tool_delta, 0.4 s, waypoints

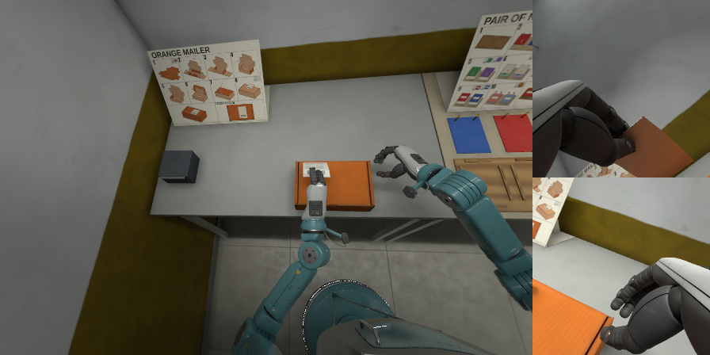R 239 693 303, -46 88 15, 2 -15 99, 23, tips 15 28 125, 21 66 126, 4 66 125. L 48 651 272, 3 47 88, -2 88 -47, 0, tips 14 -41 123, 20 -51 126, 4 -52 125. Base. Camera 1648, -14 91 38, 99 15 0

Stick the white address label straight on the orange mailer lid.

R514507513500500499501t499499499i500500500m500500500 L553510502500501500500t501484493i499514494m501506498 B500500500
